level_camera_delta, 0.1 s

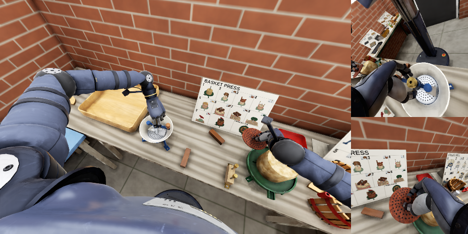R 372 545 271, -20 91 37, 88 0 48, 7, tips 16 32 125, 16 63 125, 7 45 63, -10 43 56, -22 41 51. L -108 588 384, -1 100 0, -43 0 90, 38, tips 15 -20 124, 24 -74 125, 7 -73 126, -10 -40 65, -22 -39 57. Base. Head 17 55. Camera 1542, 0 82 57, 100 0 0

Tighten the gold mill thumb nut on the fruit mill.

R500499500500500500493t501511497i501488496m500500500r500500500l500500501 L498499499501447500501t501501500i500500500m500500500r500500501l500500502 B500500500
